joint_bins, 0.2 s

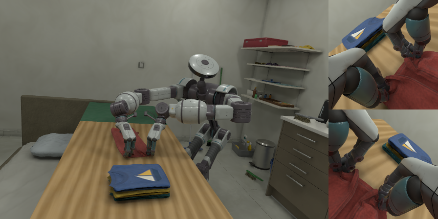R joints 122 9 -84 45 107 -61 -43, 970 98 22, 1 0 -100, 30 96 0, 0, tips 19 51 153, 32 65 155, 5 65 154. L joints 130 39 -99 99 54 -85 103, 857 159 22, 4 -6 -100, -80 -60 0, 0, tips 21 -49 153, 30 -64 155, 6 -62 154. Torso joints 275. Base. Camera 1723 972 551, -74 -64 -22, -67 74 11

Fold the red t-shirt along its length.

129 129 129 131 128 128 130 0 128 128 128 128 128 128 128 128 128 129 128 129 129 128 126 128 0 128 128 128 128 128 128 128 128 128 128 128 128 128
